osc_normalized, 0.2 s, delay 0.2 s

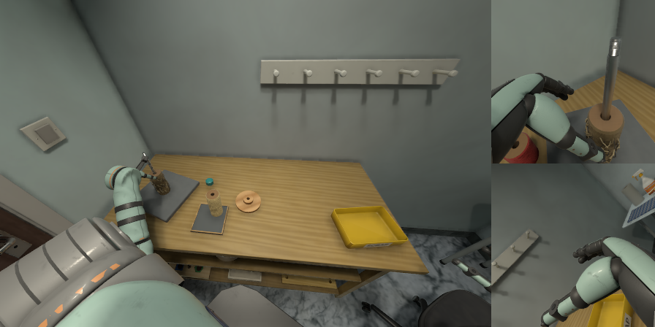R 429 -272 308, 68 72 11, 73 -68 -4, 81, tips 13 -10 103, 18 89 104, 3 90 105. L 248 679 182, 59 17 -79, 28 -96 1, 81, tips 13 10 103, 18 -88 105, 3 -89 105. Base. Head 33 40. Camera 82 47 678, 62 42 -67, 54 -84 -2

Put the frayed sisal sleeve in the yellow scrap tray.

[0.000, 0.000, 0.000, 0.000, 0.000, 0.000, -1.00, 0.000, 0.000, 0.000, 0.000, 0.000, 0.000, 0.000, 0.000, 0.000, 0.003, 0.002, -0.002, 0.000, 0.000, 0.000, -1.00, 0.000, 0.000, 0.000, 0.000, 0.000, 0.000, 0.000, 0.000, 0.000, 0.000, 0.000, 0.000, 0.000, 0.000]
